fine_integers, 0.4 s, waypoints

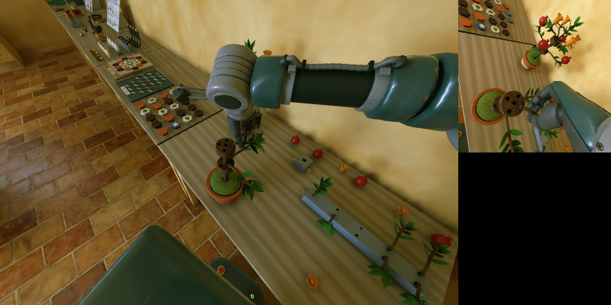R 386 185 1169, -10 -20 -97, 91 38 -17, 5, tips 15 35 125, 24 55 126, 6 55 126, -10 43 56, -22 42 51. Base. Camera 116 41 1513, 50 34 -79, 56 -83 0
38561,18497,116942,17001,25938,-3488,501,1491,3515,12490,2361,5486,12598,649,5545,12566,-1028,4296,5619,-2207,4220,5091,0,0,0

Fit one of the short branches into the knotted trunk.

38567,18505,116948,16977,25947,-3487,1494,1478,2923,12486,2366,6206,12600,644,6144,12576,-1028,4296,5719,-2207,4220,5191,0,-2,1
